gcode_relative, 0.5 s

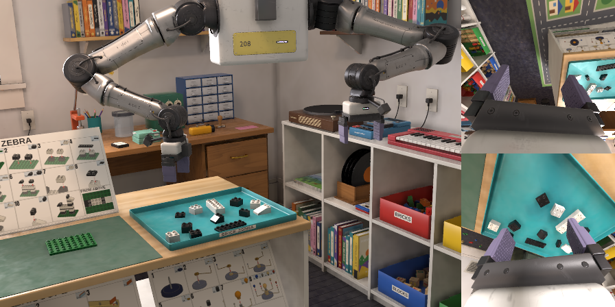R 195 -321 930, 0 0 -100, -87 50 0, 94. L 392 192 1039, 0 0 -100, 0 -100 0, 94. Base. Camera 1809 -489 1379, -95 20 -24, 22 98 -4

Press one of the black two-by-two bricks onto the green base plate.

M100 (base) -27.5 -7.2 5.7
